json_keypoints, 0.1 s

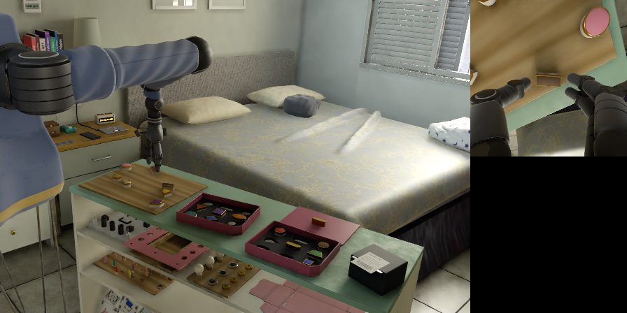R 832 100 53, -1 0 -100, 57 82 -1, 67, tips 0 -45 176, 15 44 178, -15 44 178. Base. Camera -597 -1172 798, 80 49 -35, 53 -84 5
{"arm": {"points": [832.6, 100.6, 172.9, 807.0, 64.7, 53.1, 856.5, 136.0, 52.6], "thumb": [0.0, -45.0, 176.3], "index": [15.2, 44.3, 178.0], "middle": [-15.2, 44.3, 178.1]}, "base": [0.0, 0.0, 0.000]}

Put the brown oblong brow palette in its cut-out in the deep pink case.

{"arm": {"points": [832.9, 100.1, 160.5, 809.4, 68.0, 40.7, 854.6, 131.9, 40.3], "thumb": [0.0, -40.0, 176.3], "index": [15.2, 39.3, 177.9], "middle": [-15.2, 39.3, 178.1]}, "base": [0.0, 0.2, 0.000]}
